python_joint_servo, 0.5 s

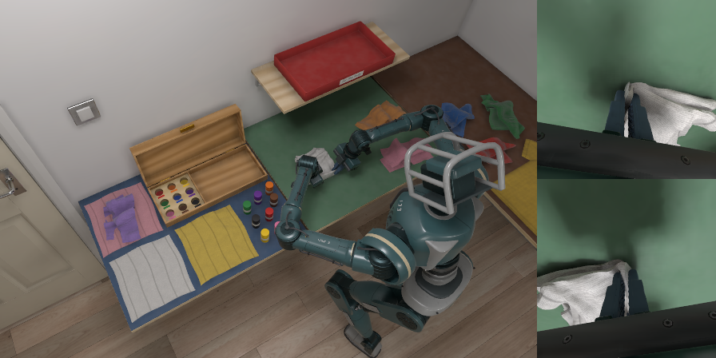R joints 78 40 -89 109 75 -68 -8, 460 -83 22, 19 28 -94, -97 23 -13, 7. L joints 76 26 -83 90 85 -72 -44, 492 21 20, 4 -33 -94, 96 -24 12, 7. Torso joints 262. Base. Camera -69 864 1570, 38 -39 -84, -70 -72 2
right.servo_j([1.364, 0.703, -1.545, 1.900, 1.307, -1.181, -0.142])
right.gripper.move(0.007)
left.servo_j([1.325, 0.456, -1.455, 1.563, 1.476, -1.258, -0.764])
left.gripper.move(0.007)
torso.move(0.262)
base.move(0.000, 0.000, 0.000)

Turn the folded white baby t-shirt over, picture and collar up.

right.servo_j([1.416, 0.713, -1.524, 1.949, 1.340, -1.232, -0.110])
right.gripper.move(0.005)
left.servo_j([1.364, 0.478, -1.434, 1.627, 1.491, -1.303, -0.713])
left.gripper.move(0.004)
